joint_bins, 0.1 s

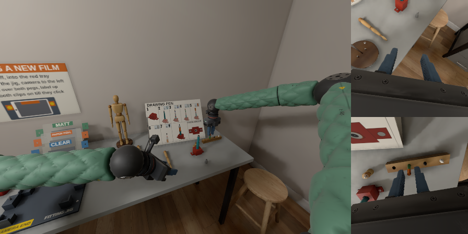R joints -49 117 31 94 107 -68 19, 754 -605 67, 0 0 -100, 0 -100 0, 22. L joints 87 26 -88 136 -128 58 51, 504 -182 157, 28 -69 -67, -93 -37 0, 51. Torso joints 541. Camera 146 -44 554, 82 -39 -41, -42 -91 0

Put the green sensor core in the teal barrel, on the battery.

127 128 128 127 128 128 127 1 128 128 128 128 128 128 128 119 128
